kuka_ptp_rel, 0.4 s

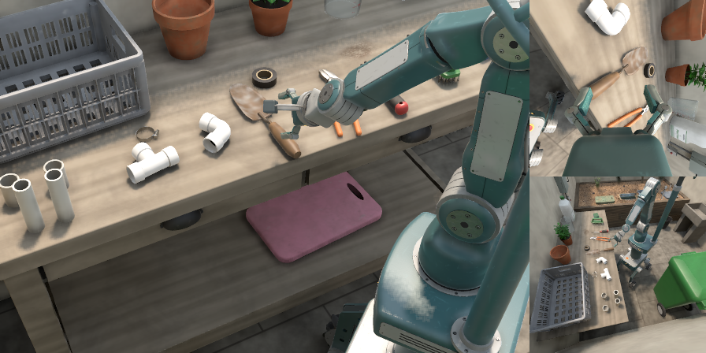R joints 4 -3 143 62 -15 66, 441 -72 275, 71 -27 -65, 39 -62 68, 70. Base. Camera 6 901 1181, 31 -63 -71, -89 -45 1

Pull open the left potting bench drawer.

PTP_REL {A1 -18.30, A2 14.11, A3 -1.84, A4 3.66, A5 -24.28, A6 8.46}
